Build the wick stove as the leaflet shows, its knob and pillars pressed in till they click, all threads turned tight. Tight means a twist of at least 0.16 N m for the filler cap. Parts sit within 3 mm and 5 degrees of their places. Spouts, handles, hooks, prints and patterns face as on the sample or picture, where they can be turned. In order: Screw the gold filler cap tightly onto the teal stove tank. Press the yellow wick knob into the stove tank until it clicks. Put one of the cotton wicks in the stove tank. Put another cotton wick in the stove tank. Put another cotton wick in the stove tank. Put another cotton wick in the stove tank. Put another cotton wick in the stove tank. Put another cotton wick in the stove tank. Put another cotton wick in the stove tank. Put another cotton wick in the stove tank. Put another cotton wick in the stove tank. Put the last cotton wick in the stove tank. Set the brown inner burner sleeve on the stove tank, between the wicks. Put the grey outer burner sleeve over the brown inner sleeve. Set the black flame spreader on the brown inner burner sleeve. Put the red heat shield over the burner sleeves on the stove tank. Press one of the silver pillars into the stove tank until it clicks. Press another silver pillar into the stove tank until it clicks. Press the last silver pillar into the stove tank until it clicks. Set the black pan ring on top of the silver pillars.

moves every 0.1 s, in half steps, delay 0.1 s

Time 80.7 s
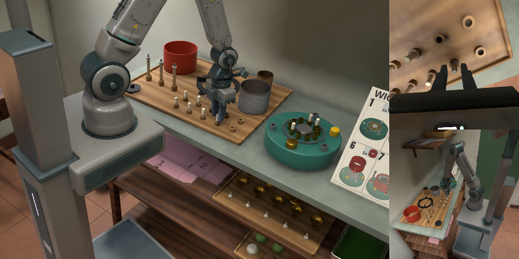C537 R521692524499600499553500415026e486553510

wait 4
R500500500500500500497
hold
hold
R501474498
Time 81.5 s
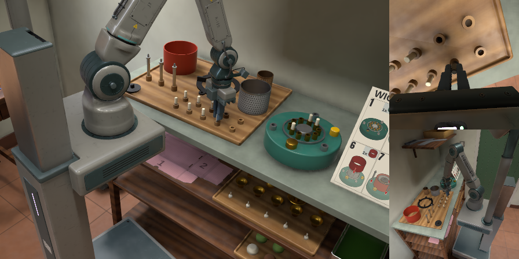C537 R521692524499600499553500415010e486553510

R502450497
R512446484
R529462468
R550470448500498500500
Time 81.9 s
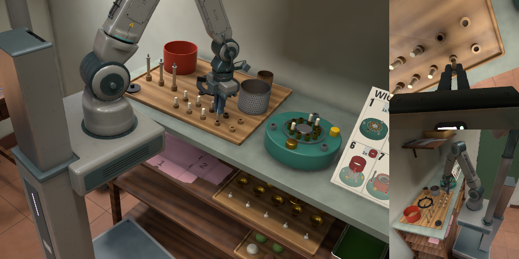C537 R522684523499600499553500415009e480549506

R565474432
R574474423500498500500
R577478423500496500500
R579478424
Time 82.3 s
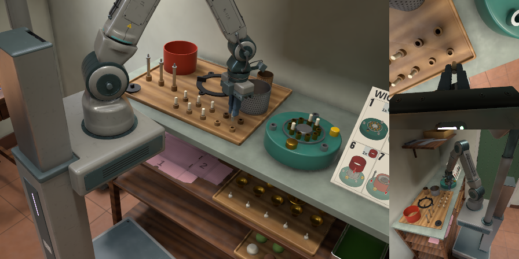C537 R534679510498600500554501416009e483548499

R581478428500498500500
R587476433498498499500
R591478438498498499500
R596478450500496500500
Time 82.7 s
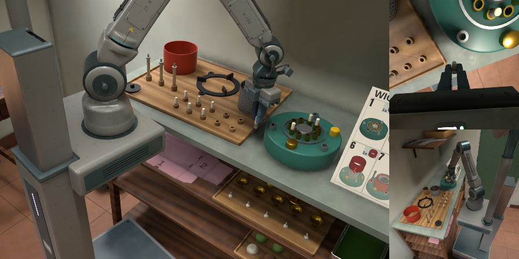C537 R552674495498600500556501417009e490552492

R601478465
R601482488
R591490504498498499500
R564502510
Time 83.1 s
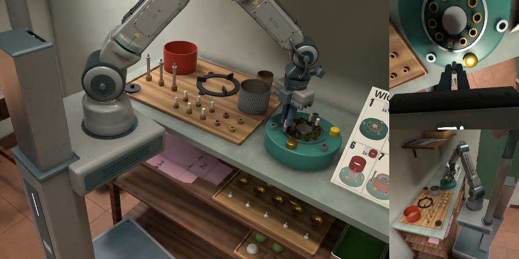C537 R572670488498600500557502418009e500559488

R535512507
R514510504501500498500
hold
hold
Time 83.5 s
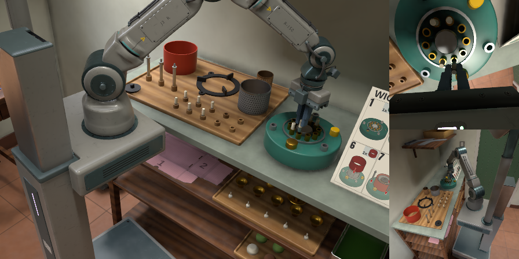C537 R582671489498600500558501419009e507565489

hold
R500502500
R502504501
R502508501
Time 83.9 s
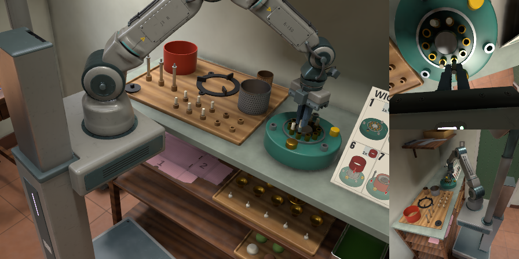C537 R582672489499600500558501419009e506565489

R499510502
R499512502
R500512500
R500512500
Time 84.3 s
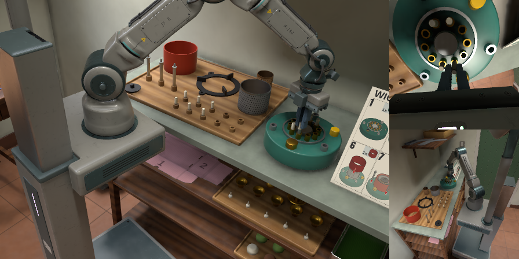C537 R582674489499600500558501419009e507566489

R500512500
R500514500
R500516500
R500518500
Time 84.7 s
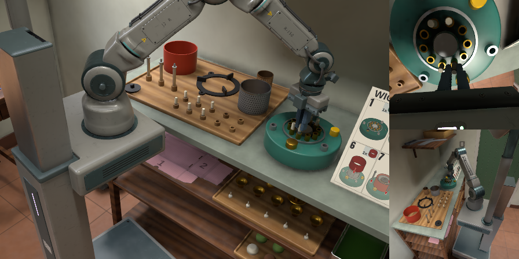C537 R582676489499600500558501419009e508567489

R500518500
R500516500
R500512500
hold
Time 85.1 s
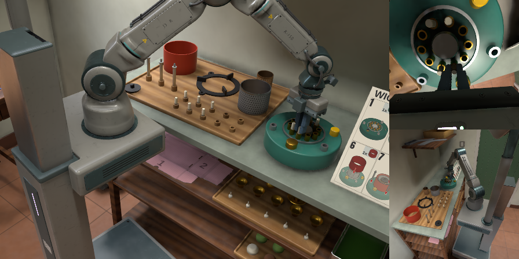C537 R582678489499600500558501419009e509568489

hold
R500504500500500500507
R500502500
R500498500
R498492499
